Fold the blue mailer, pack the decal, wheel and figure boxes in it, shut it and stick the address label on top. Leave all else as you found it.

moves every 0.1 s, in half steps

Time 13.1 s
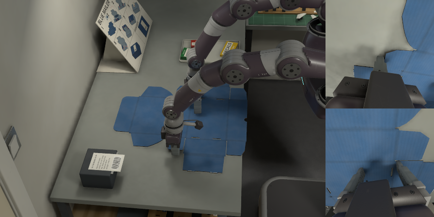C544 R508834601500600500497500600094e550722604 L487837535500600500515500599000e536731527

L503472514
L502462520
L504460526
L505462538
L506466549
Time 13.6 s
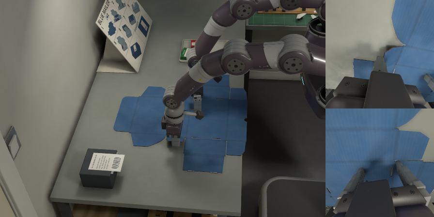C544 R508834601500600500497500600094e550723604 L488827539499600500514500599000e538722530

L509474565
L510488577
L508502575
L507514565
L506528553
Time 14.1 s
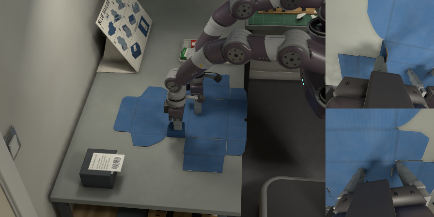C544 R508834601500600500497500600094e550722603 L490825556500600500515500599000e540722540

L505538542
L504542530
L501538518
L499532510
L500522504
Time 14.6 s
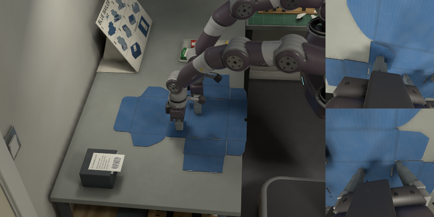C544 R508834601500600500497500600094e550722603 L491834563500600500515500599000e541732544

L500512502
L502502500
L516496497
L541488493500500500515
L571484489
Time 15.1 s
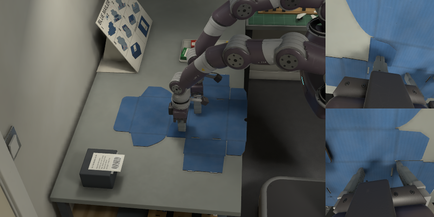C544 R508834601500600500497500600094e550722603 L495834563499600500514500599014e541728544

L595486489500500498516
L607488488
L609488488500500498515
L609490490
L609494494500500498516
